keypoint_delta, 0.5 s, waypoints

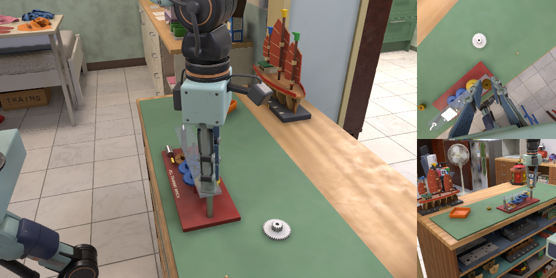R -5 352 469, 0 100 0, -19 0 -98, 25. Base. Camera 465, -1 51 86, 100 2 0

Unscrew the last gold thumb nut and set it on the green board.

R499500499469500481533500517 B500500500
